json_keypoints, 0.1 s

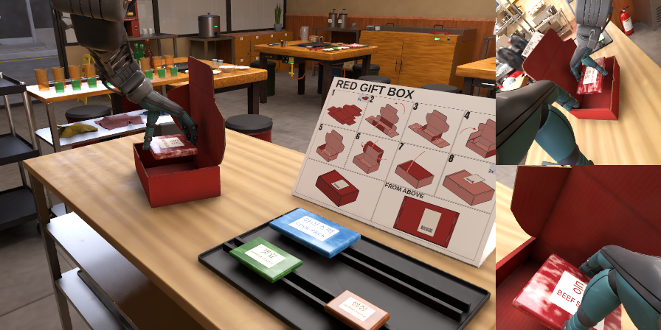R 111 -137 931, 0 -1 -100, 98 -17 0, 96, tips 16 -10 124, 21 105 124, 4 102 126, -13 102 122. L 69 107 1045, 1 2 -100, -42 91 1, 96, tips 15 13 123, 24 -104 125, 6 -107 125, -10 -40 66. Base. Camera -248 -1084 1262, 49 79 -37, 85 -53 -1
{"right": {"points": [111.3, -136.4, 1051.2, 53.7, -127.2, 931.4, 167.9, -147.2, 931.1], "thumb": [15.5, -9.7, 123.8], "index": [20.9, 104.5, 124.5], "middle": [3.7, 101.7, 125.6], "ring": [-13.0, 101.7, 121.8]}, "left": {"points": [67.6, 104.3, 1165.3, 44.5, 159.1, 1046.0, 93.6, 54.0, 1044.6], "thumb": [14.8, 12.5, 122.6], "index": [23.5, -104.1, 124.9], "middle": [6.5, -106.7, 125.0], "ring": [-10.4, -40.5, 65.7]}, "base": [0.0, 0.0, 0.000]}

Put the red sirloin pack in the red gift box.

{"right": {"points": [115.1, -134.0, 1040.2, 63.9, -126.0, 920.3, 165.3, -143.8, 920.1], "thumb": [16.0, 21.3, 127.8], "index": [19.9, 92.7, 127.8], "middle": [4.0, 93.0, 125.7], "ring": [-12.8, 97.9, 122.6]}, "left": {"points": [67.6, 104.2, 1165.1, 44.5, 159.0, 1045.8, 93.6, 53.9, 1044.4], "thumb": [14.8, 12.6, 122.6], "index": [24.2, -106.1, 124.3], "middle": [6.5, -106.9, 124.9], "ring": [-10.4, -40.4, 65.3]}, "base": [0.0, 0.1, 0.000]}
